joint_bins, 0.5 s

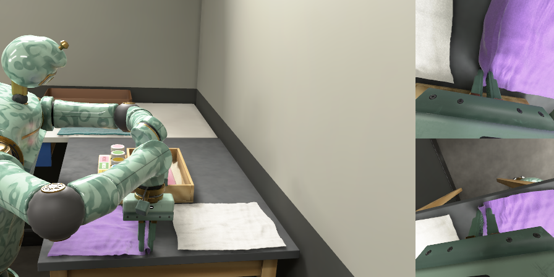R joints 121 63 -95 122 -120 112 -68, 486 -277 13, -3 0 -100, -100 0 3, 9. L joints 111 -1 -83 86 -129 119 137, 495 -80 13, -4 0 -100, -100 1 4, 9. Torso joints 113. Base. Camera 402 -1280 585, 20 94 -29, 98 -19 6

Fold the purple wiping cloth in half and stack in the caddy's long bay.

134 127 130 126 130 135 124 11 133 128 130 129 130 131 128 10 128 128 128 128
